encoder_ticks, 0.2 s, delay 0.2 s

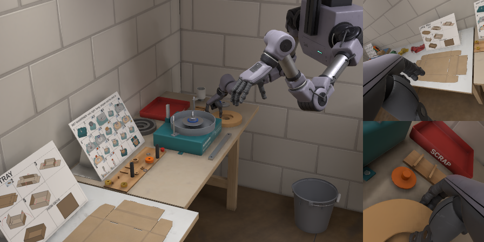R joints -11 28 85 8 -55 47, 364 -500 21, -14 12 -98, 74 -64 -18, 44, tips 15 15 124, 23 74 126, 5 74 125, -11 40 58, -27 38 54. L joints 54 27 96 28 -112 3, 593 425 527, 0 0 -100, -100 0 0, 96, tips 15 12 123, 26 -105 124, 5 -106 125, -16 -106 122, -40 -102 103. Torso joints 663. Base. Camera 1286 1890 1202, -26 -86 -43, -96 29 -1
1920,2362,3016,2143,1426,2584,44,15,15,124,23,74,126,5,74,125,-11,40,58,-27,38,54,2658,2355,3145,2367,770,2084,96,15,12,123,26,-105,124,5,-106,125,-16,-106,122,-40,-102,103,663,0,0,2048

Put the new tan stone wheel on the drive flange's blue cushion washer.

1900,2392,3079,2161,1382,2603,30,19,54,113,21,53,120,5,54,118,-11,41,57,-27,39,51,2658,2355,3145,2367,771,2084,96,15,12,123,26,-105,124,5,-106,125,-16,-106,122,-40,-102,103,663,0,0,2048
